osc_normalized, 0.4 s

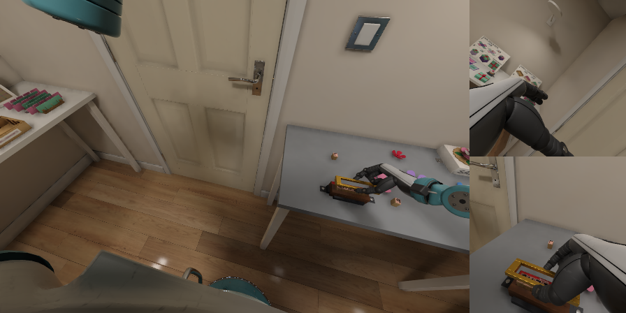R 526 -292 75, 0 55 -84, 100 0 1, 18, tips 15 23 124, 15 68 125, 7 44 63. L 451 368 542, 93 35 -10, 35 -94 0, 96, tips 15 12 123, 21 -106 124, 4 -106 125. Base. Camera 142 20 561, 62 17 -77, 26 -96 0

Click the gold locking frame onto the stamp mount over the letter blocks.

[-0.001, 0.001, -0.052, 0.004, 0.005, 0.007, 0.93, 0.000, 0.000, 0.000, 0.000, 0.000, 0.000, 0.000, 0.006, -0.007, 0.000, 0.000, 0.000, 0.000, 0.000, 0.000, -1.00, 0.000, 0.000, 0.000, 0.000, 0.000, 0.000, 0.000, 0.000, 0.000, 0.000, 0.000, 0.000]
